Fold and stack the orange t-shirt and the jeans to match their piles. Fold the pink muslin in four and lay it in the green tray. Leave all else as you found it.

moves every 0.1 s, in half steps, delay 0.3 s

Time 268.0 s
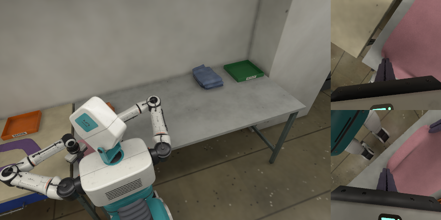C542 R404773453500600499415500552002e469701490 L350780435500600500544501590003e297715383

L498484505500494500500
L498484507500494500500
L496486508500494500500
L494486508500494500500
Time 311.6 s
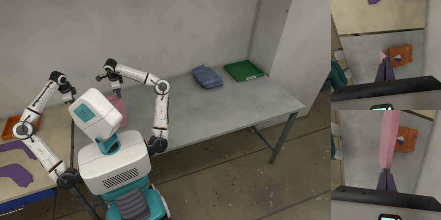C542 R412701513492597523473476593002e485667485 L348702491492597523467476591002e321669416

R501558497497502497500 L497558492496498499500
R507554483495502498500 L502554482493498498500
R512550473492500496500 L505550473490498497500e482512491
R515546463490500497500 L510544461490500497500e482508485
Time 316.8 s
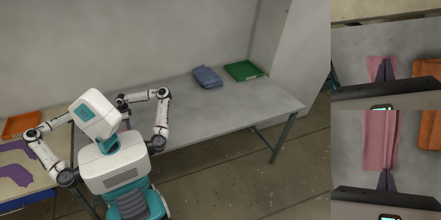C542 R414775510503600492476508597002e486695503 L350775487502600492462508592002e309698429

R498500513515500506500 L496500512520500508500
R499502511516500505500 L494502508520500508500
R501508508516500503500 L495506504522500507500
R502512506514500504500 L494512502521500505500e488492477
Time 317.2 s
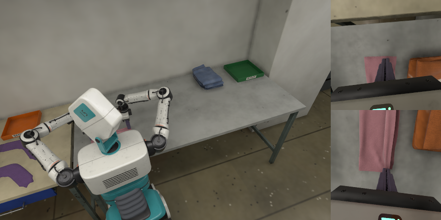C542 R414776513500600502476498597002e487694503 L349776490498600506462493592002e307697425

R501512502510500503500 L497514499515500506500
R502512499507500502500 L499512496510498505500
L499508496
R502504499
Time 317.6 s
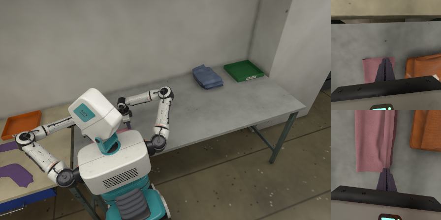C542 R413777514496599512476488596002e489694502 L348778491493598521463478590002e305695421

hold
hold
R500500500500500500500
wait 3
R500500500
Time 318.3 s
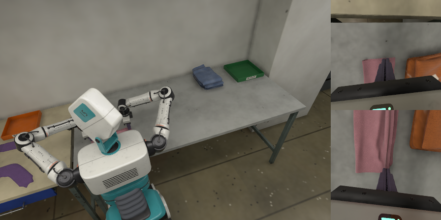C542 R413778514495599514476486596002e489694502 L348778490492597523462476589002e304695420

hold
hold
hold
R500500500500500500507 L500502500500500500510
L498502501500500500507
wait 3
R500500500500500500497
hold
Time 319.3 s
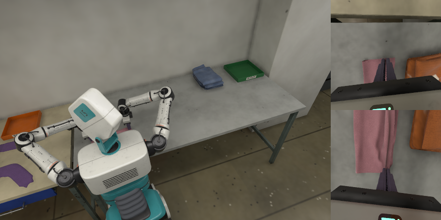C542 R413778514496599514476486596009e489694502 L348779490492597523462476589007e304696420

hold
hold
R500500500500500500507
hold
hold
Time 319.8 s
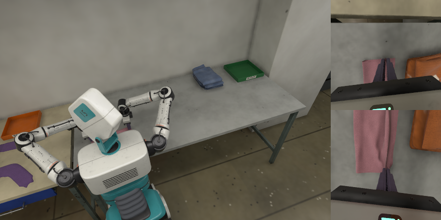C542 R413778514496599514476486596002e489694502 L348779490492597523462476589008e304696420

R500502500500500500510 L502500499500500500508
hold
R500500500 L500500500
hold
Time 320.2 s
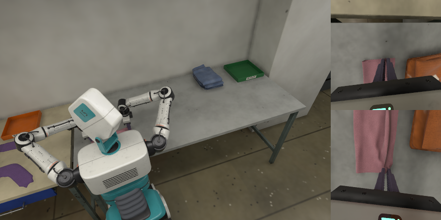C542 R413778514496599514476486596015e489694502 L348779490492597523462476589008e304696420

hold
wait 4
R502488499500502500500 L501486497
R504468499497504499507 L500464494497496497507
R508454497496512499500 L501450491494488496500
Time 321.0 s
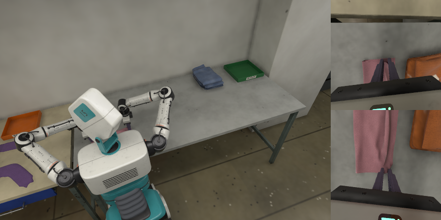C542 R413778514496599514476486596015e489694502 L348779490492597523462476589016e304696420

R508452497494522500516 L501450489496478495515
R508456497494528502500 L501456485498474494500
R508462497496530501510 L500460483500470494524
R510466499496530499500 L502466480500470494500e503478484
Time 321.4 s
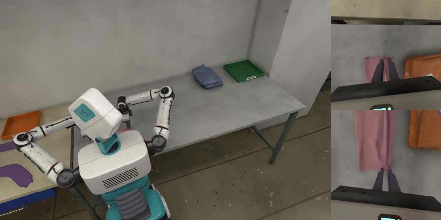C542 R414771513497599512483488598018e491691500 L348771489493598520456479587016e305692418

R513472500494530500508 L502470480498470494532e503478484
R513478500494530502500 L503478478498470494500e500482483
R513482502496530501504 L504484473500470494504e496490482
R513490502496526499500 L502490476500474494500e495496485
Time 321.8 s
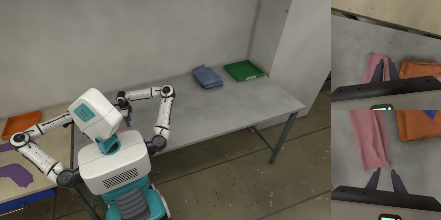C542 R416762513498600508505492600047e492688499 L348762485493598518437482575038e305688415

R511496501497520499500 L500496483499480496500e496496489
R506500500498512501500 L501498489499490498500
hold
R500500500
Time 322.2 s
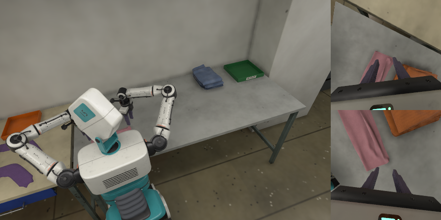C542 R419759513499600505526495596051e494687498 L349759480494598517422485561052e304686411

hold
hold
R492500503500506500500 L507502496499494498500
R482500504500514500504 L518502490499486498503
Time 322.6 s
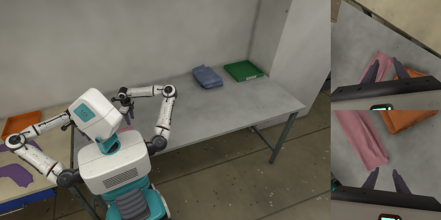C542 R420759513499600505529496596051e495687497 L349759479494598517420486558052e304686411

R470504504497522499500 L531504485501478497500
R458506506496530499506 L542504481502470495505
R451508504496534501500e446490504 L547506482502466493500
R450508502498536501500 L547508484502464493503
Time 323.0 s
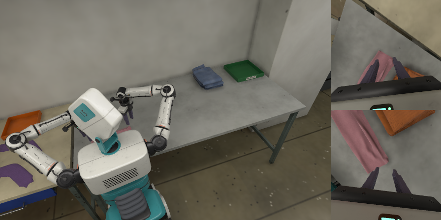C542 R416759514499600504538496592051e490686498 L353760477494599516415487550055e305685412

R449510501497536499500 L549510489502464493500
R448512497496536501500 L549512496502466493500e532480525
R447512493496536501500 L549514502502466493500
R447512489498536501503 L549512508502464495500
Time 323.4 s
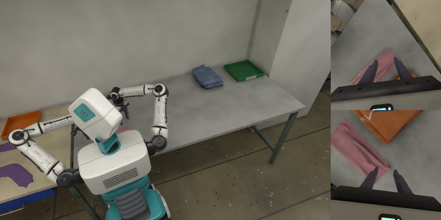C542 R405761514501600501562498579057e478685499 L363761474494598516404490525060e310682416

R444514485497536499500 L551514512502464493500
R442516486497536499500 L554516515502466493500
R442522484497534499500 L554522515502466493500
R443528482497534499500 L555528517502466493500e549492538
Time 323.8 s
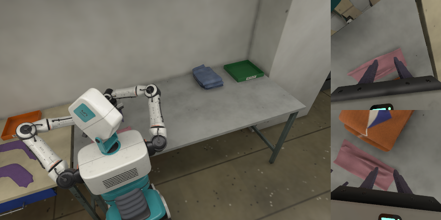C542 R393764512501600498581500559057e465686499 L374764475494599516400494499060e318678423

R452534483500530500500 L546532516502470495500
R466540488500522500500 L534534512502478495500
R481530494501512502500 L519528506503488497500
R492514496 L506512504501496497500
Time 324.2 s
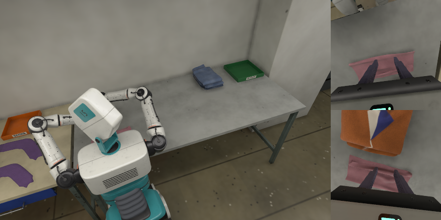C542 R381770508502600496593499537060e453689497 L385770479494599516404498474060e329676432

hold
R500498500500500500500 L500500500500500500500
hold
R500500500
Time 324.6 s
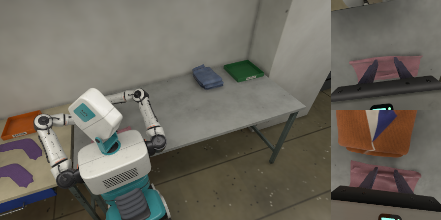C542 R379774507501600496595500531060e450690497 L388774480495599516405500468060e331678435

R501506502 L500504500
R503514503 L500512500
R503520503 L500520500497500499500
R503522501503500501500 L500522500
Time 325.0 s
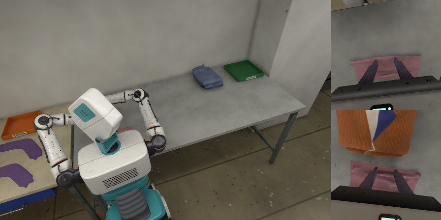C542 R379775507501600496595500531060e450691497 L388774480494599516405500468060e331678435

R503522501 L500522500
R503520503 L502520499
R503514503 L503514501
R501506502
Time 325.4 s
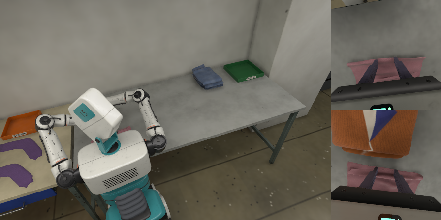C542 R379779508501600498595500531060e451692498 L388779480495599515405500468060e331680437

R500500500502500499497 L500502500
hold
hold
R500500500500500500496
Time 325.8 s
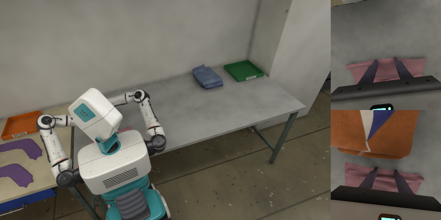C542 R380781508501600498595500531060e451693498 L388780480495599515405500468060e332681438

hold
R500500500500500500503
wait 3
R500502500
R500504500 L500502500
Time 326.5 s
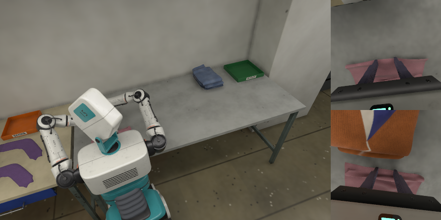C542 R380781508501600498595499531056e451693498 L388781480495599515405500468060e332681438

R500506500 L500504500
R500508500500500500495 L500504500498500501494
hold
R500508500 L500506500
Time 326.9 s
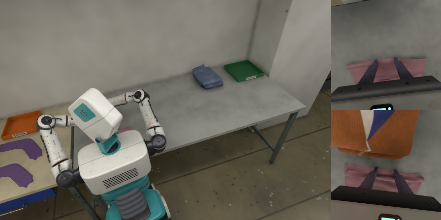C542 R380781508501600498595500531059e451693498 L388781480495599515405500468060e332681438

L500506500500500500500
hold
hold
R500508500500500500494 L497504499498500501494
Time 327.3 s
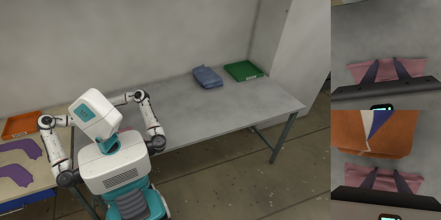C542 R380781508501600498595500531054e451693498 L388781480496599515405501468054e332681438

hold
R500508500500500500494 L498506501499500503494
hold
R502506499500500500497
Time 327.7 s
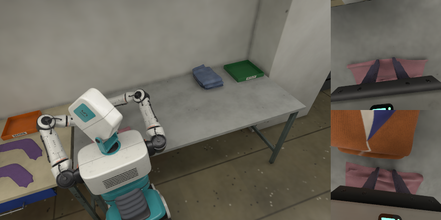C542 R380781508501600498595500531049e451693498 L388781480496599515405501468048e331681438

L496508501
R500508500497500499496 L496508501500500500494
hold
R500508500500500500494 L497508499499500503494
